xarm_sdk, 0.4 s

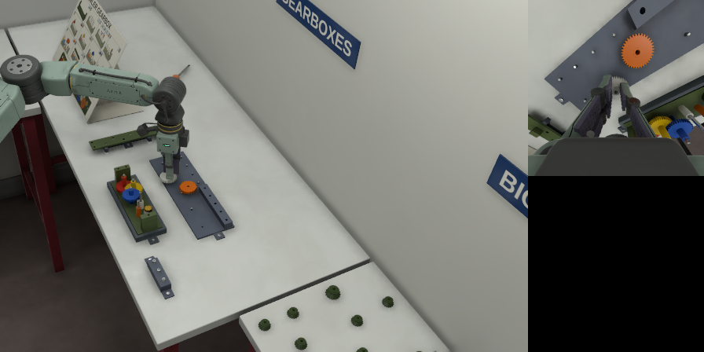R 746 -166 842, 0 0 -100, -85 -53 0, 12. Base. Camera -121 -1043 1921, 63 41 -66, 61 -78 9
arm.set_servo_cartesian([746.4, -166.2, 841.8, 180.0, 0.1, -57.9])
arm.set_gripper_position(83)
base.move(0.0, 0.0, 0.0)

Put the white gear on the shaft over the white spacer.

arm.set_servo_cartesian([727.2, -171.6, 872.8, 180.0, 0.2, -57.9])
arm.set_gripper_position(60)
base.move(0.1, -0.1, 0.0)
